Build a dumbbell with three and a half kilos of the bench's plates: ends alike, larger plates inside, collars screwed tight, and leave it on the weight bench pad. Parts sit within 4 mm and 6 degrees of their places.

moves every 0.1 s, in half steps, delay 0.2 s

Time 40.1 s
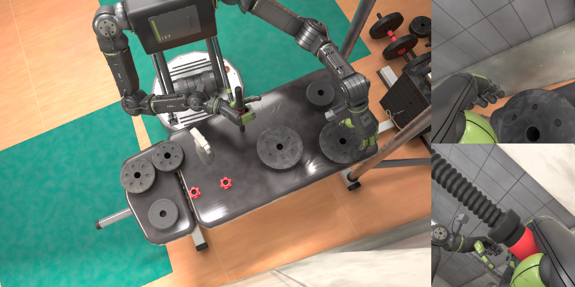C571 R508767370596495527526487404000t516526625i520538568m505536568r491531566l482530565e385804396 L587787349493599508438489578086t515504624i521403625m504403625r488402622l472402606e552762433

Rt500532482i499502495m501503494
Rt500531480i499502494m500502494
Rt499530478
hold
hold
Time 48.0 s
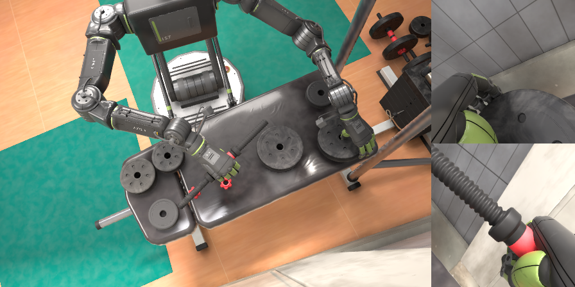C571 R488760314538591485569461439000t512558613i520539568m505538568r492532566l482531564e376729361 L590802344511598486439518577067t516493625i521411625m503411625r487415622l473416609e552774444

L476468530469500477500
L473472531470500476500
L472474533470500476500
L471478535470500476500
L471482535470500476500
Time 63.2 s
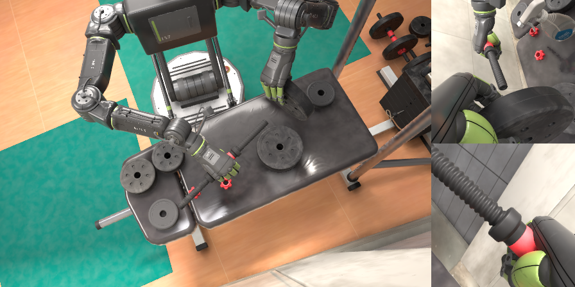C571 R488760314538591485569461439000t512558613i520539568m505538568r492532566l482531564e376729361 L523724363537591485570483569029t516478624i521433625m504433626r487436622l472417610e552724429

L484498492493502505500
L472504479487506512500
L467508472484508514500t498457481i499523492r502509496
L465508471483506516500
L464506473488504510500
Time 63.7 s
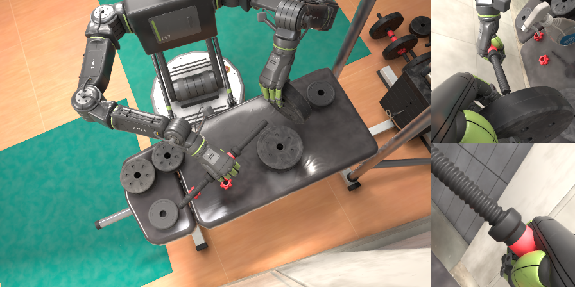C571 R488760314538591485569461439000t512558613i520539568m505538568r492532566l482531564e376729361 L521725360533592480572489569029t516478624i521433625m504433626r487436622l472417610e552727428

L465502476494502504500
L471498481
L479496489
L487492495
L489488499
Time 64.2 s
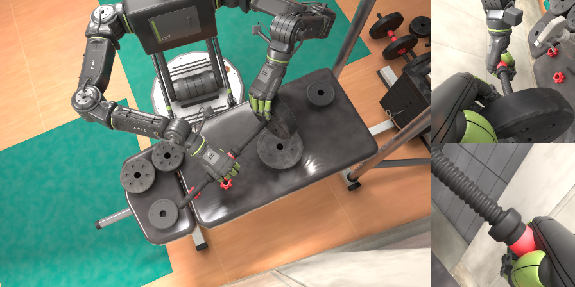C571 R488760313538591485569461439000t512558613i520539568m505538568r492532566l482531564e376729361 L513728352524593472575501567030t515478624i521433625m504433626r488436622l472417610e551731425

L489484499
L489482499
L489484499499500497500
L489488499501500494500
L486494497505500489500
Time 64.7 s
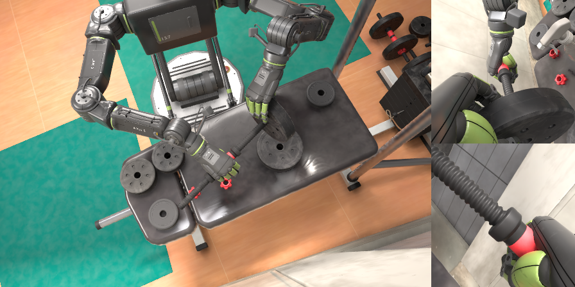C571 R488759314539591486569461439000t512558613i520539568m505538568r492532566l482531565e376729361 L511727350524593472574501567030t515478624i521434625m504433626r488436622l472417610e549730423

L483496494513500484500
L479498489517500480500
L477498488515500479500
R496498504497500501500 L483496494509500487500
R497498505
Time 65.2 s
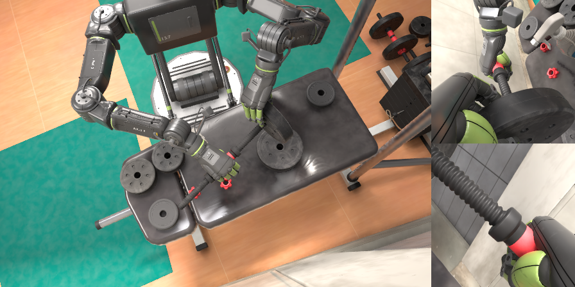C571 R488760314539591486569461439000t512558613i520539568m505538568r491532566l482531564e376729361 L509727348534592482574486566030t515478624i521433625m504433626r488436622l472417610e543725417

L497492505499500497500
hold
L493494501
L479498489
L466500478499498497500
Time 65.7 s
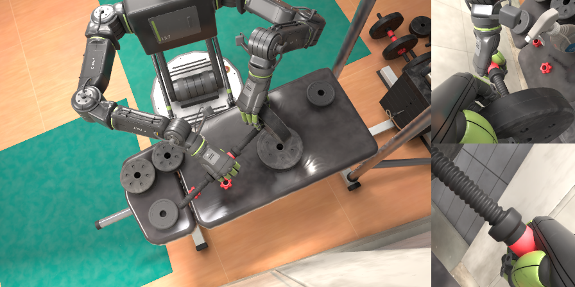C571 R488760314539591486569461439000t512558613i520539568m505538568r491532566l482531564e376729361 L508728347539591486573479565030t515478624i521433625m504433626r488436622l472417610e540723414

L458500472
L461500471497498496500e476496481
L461500471496498498500e477496484
L463500472
L462504474499498497500
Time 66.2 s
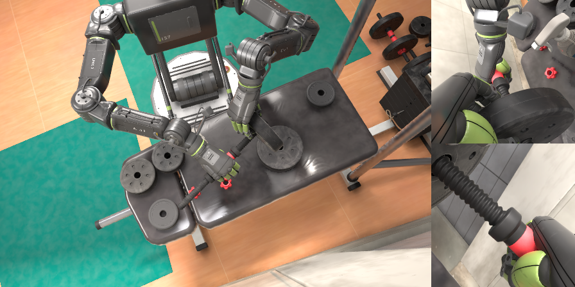C571 R488760313539591486569461439000t512558613i520539568m505538568r491532566l482531564e376729361 L501729340540591486572479566030t515478624i521433625m504433626r488436622l472417610e535722409

L466504478
L479500489
L491496500
hold
hold
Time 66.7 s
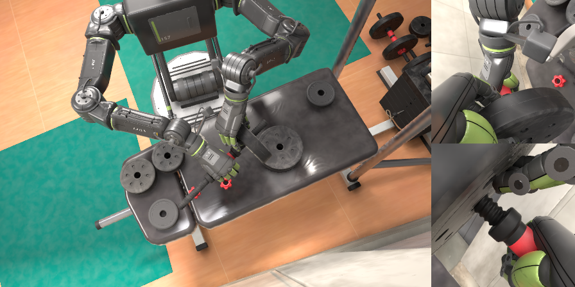C571 R488760313539591485569461439000t512558613i520539568m505538568r491532566l482531564e376730361 L493732333540591487571479567030t515478624i521433625m504433626r488435622l472417610e528721404

hold
hold
R496496507504496497500
R497492510506490492500 Lt500457481m500514495r501509496
R497490510508488488500
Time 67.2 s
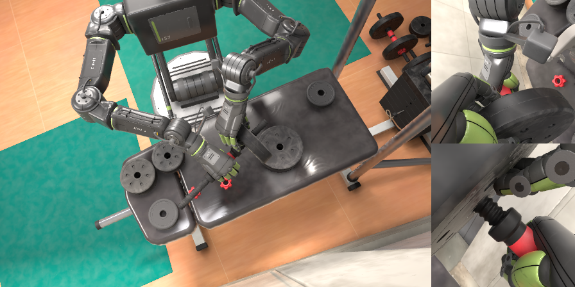C571 R488760314539591485569461440000t512558613i520539568m505538568r491532566l482531564e376730361 L493732333540591487571479567030t515478624i521433625m504433626r488435622l472417610e528721404

R497486510509488487500
R496484512510488485500
R496482512508490484500i501502495m500503495
Rt500527481i502501494m501502494
R494480508t499528479i502501492m501502492
